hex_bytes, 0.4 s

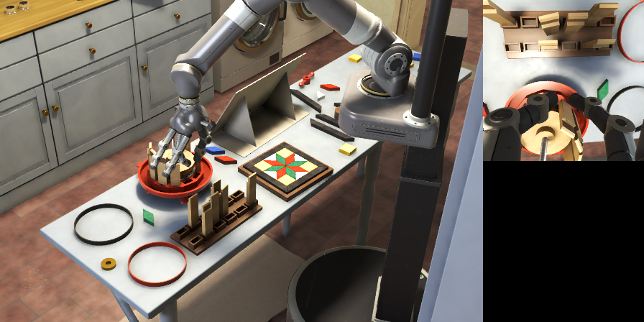R -141 1173 1653, 1 99 -11, -73 -6 -68, 14, tips 0 -20 176, 30 122 160, 0 18 178, -30 122 159. Base. Camera 2147, 0 58 81, 100 -1 0

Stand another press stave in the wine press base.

B5C6F191A83D6FD723E808008008008008147E380080080080080C7F4800800800
